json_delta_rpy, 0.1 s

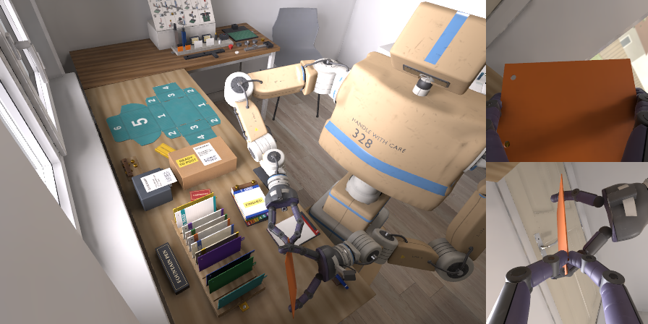R 491 -28 257, 62 77 -16, -69 63 35, 0, tips 0 -5 145, 0 6 146. L 561 30 225, 93 -38 0, -22 -55 80, 126, tips 0 81 141, 0 -80 142. Base. Camera 861 111 914, -52 -45 -72, -70 71 7

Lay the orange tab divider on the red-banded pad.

{"right": {"thumb": {"thumb_x": 0.0, "thumb_y": -3.6, "thumb_z": 3.2}, "index": {"index_x": 0.0, "index_y": 3.5, "index_z": 4.5}}, "left": {"thumb": {"thumb_x": 0.0, "thumb_y": -1.6, "thumb_z": 0.7}, "index": {"index_x": 0.0, "index_y": 2.0, "index_z": 0.5}}}
